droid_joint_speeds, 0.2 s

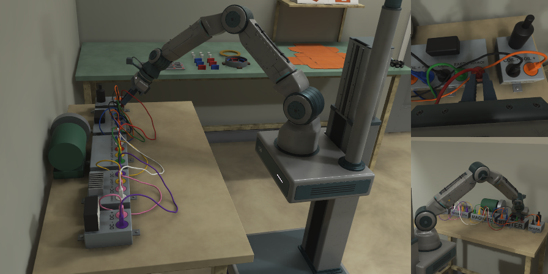R joints 50 45 17 86 34 22 -69, 656 -372 890, 64 -1 -77, -2 -100 0, 11. Torso joints 457. Base. Camera 715 1209 1580, -22 -85 -48, -97 22 5

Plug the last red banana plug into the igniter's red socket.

[-0.09, 0.03, -0.06, -0.09, -0.02, 0.03, 0.08, 1.00, 0.000, 0.000, 0.000, 0.00]
